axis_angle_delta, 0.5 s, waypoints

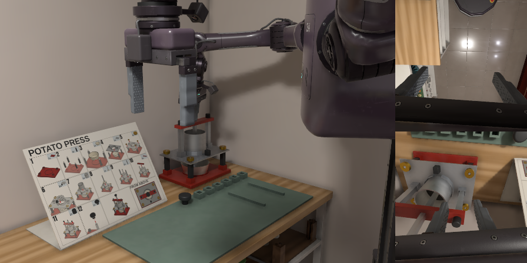R 475 -585 263, 13 -20 -97, 43 89 -12, 42. L 377 277 483, 0 0 -100, -78 62 0, 110. Base. Camera 232 876 615, 14 -96 -26, -99 -14 -1

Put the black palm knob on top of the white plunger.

right position: -3.5 8.5 -1.2; rotation: -0.12 0.28 0.95 34.3; gripper: 6.0
left position: 0.1 0.0 0.0; rotation: -0.86 -0.50 -0.10 0.1
base: 0.0 0.0 0.0
